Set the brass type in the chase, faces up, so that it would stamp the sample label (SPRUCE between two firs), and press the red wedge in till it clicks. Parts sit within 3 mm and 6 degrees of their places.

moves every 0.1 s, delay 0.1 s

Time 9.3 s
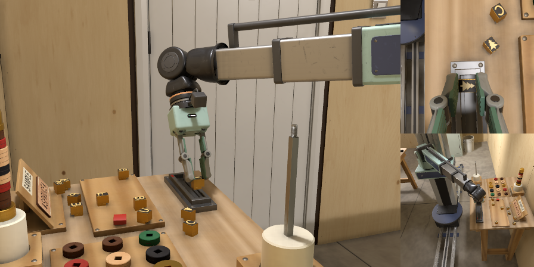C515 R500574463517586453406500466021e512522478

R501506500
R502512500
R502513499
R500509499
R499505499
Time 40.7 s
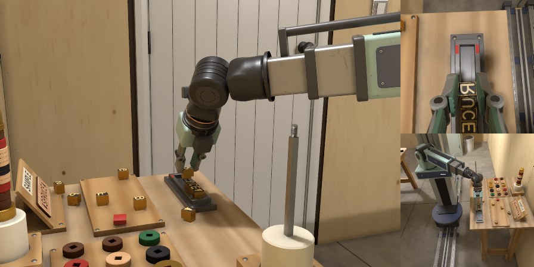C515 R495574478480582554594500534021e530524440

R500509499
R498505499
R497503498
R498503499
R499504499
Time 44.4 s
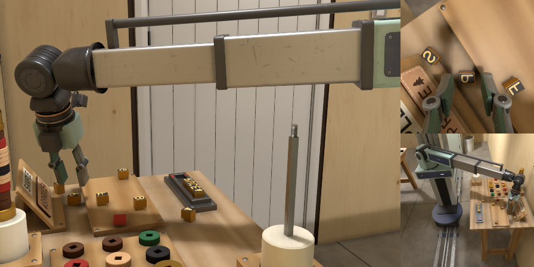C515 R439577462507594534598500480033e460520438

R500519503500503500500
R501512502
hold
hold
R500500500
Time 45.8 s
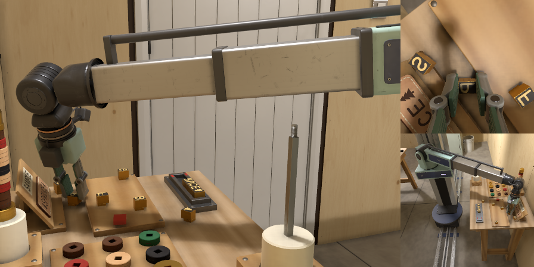C515 R439583463508594534597500477021e459527440

R510474504499496500500
R528469510498491500500
R546472515498485500500
R560479520499481501500
R565485521499480501500
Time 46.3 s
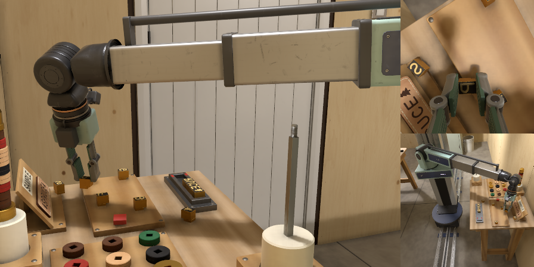C515 R447573466505595532599499487021e469518443

R566491522500481500500
R566495522500481500500
R565500522501481500500
R563505521502482500500
R553511518503485500500
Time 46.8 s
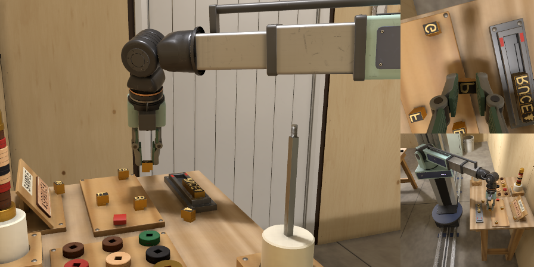C515 R477569476494595531598500517021e504514451

R541514513502488500500
R523511507501493500500
R510505503
hold
hold
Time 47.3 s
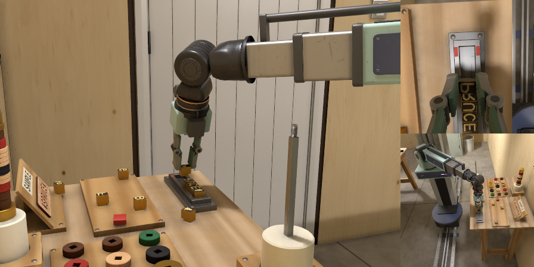C515 R493574482488594532594500533021e523518454

hold
R501506500
R501511500
R501512500
R500509500
R499505499
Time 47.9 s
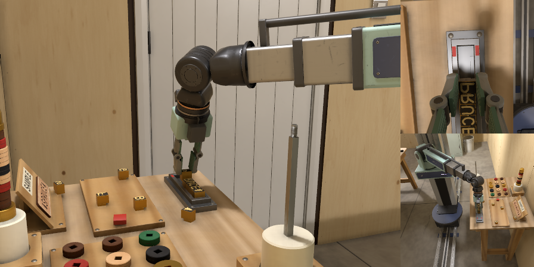C515 R494577482489594532594500533021e523521454

R497503499
R498503499
R499504499500499500500
R500505497
R501504496
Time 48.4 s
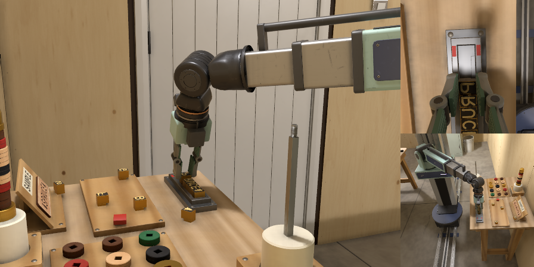C515 R493579482489594533594500533021e523522454

hold
hold
R500501499
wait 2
R500500499500500500510
R500500499500500500507
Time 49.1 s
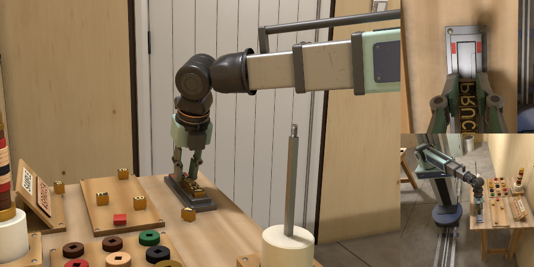C515 R494580481488594533594500534021e523523453

hold
hold
R499498500499501501500
R494489500496505503500
R485480499492510508505
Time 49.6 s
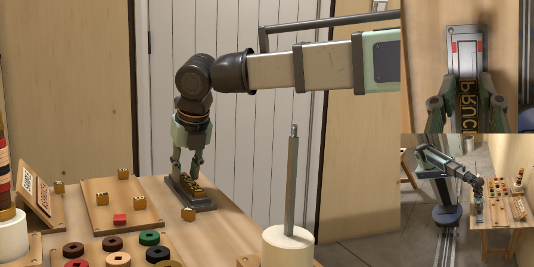C515 R493579481488594532594501533028e523523453

R467479498485519516500
R448482497479528525500
R436489496474534528500
R430492496470536527500
R427495495466536519500
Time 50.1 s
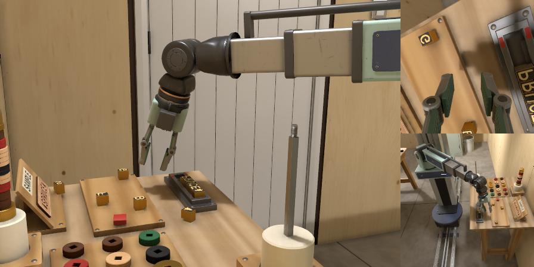C515 R474572479468594513594533492033e517517461

R424498495462535511500
R423501495459532503500
R426504495458529498500
R436507495462524497500
R450508495470519498500
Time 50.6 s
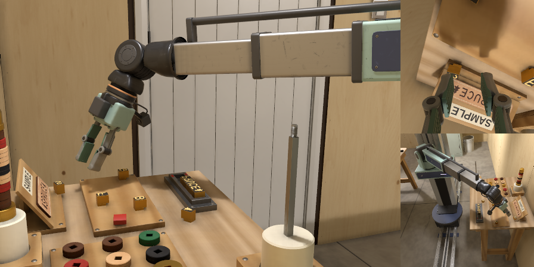C515 R441572477456587478570518430033e491519476

R470507496482512499500
hold
hold
R500500499
hold
R499501499
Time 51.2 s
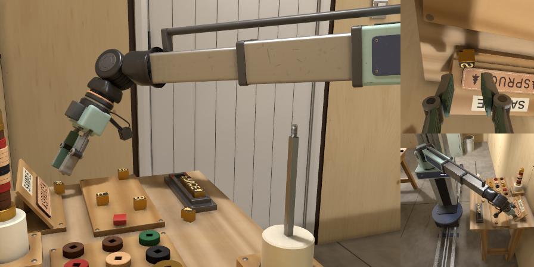C515 R431574475454582467559500419033e479525484

R497508497499501500500
R494515495499502500500
R493519494
R493517495
R496511497
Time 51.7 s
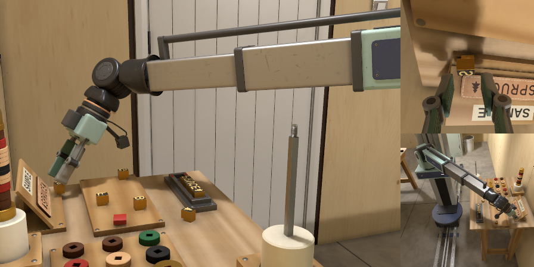C515 R429579473453582467558500418033e478528482

hold
hold
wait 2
R500500500500500500467
hold
hold
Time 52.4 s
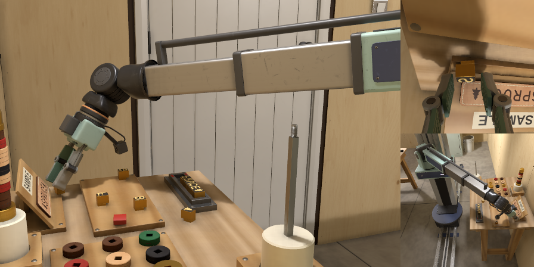C515 R428581473453582467558500418033e477531482

hold
hold
hold
R500497501
R500482501
R503467501501503499500
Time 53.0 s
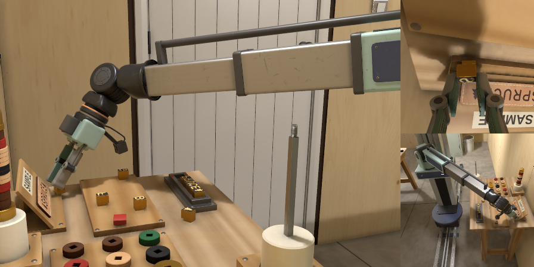C515 R428580473453582467558500418021e477531482

R517465502501517493500
R533473505502532488500
R549484508503545489500
R559491510504551493500
R566497511505554497500
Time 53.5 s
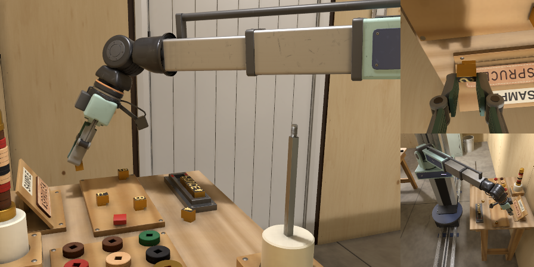C515 R440568475454588488521497402021e486517474

R570500513504555500500
R572502514503555500500
R573504515503555500500
R570508514504555500500
R566511513506553502500
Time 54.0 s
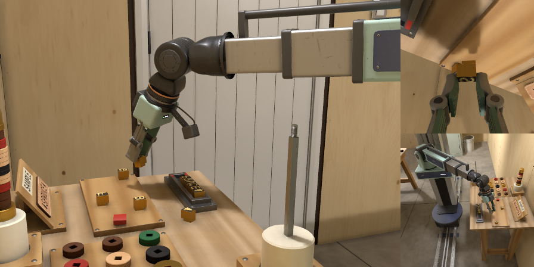C515 R472569482464588530440502420021e514516457

R555513511507546506500
R542513509508536508500
R524510505506521507500
R510505502503510503500
hold
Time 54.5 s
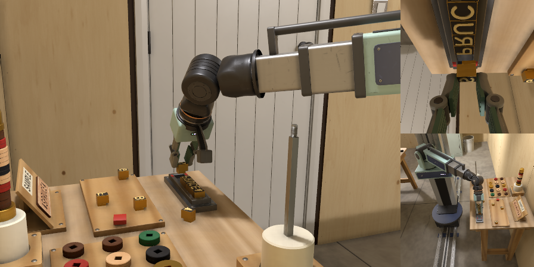C515 R492574486480582554406500465021e526523447

hold
hold
R501506500
R502512499
R501513499
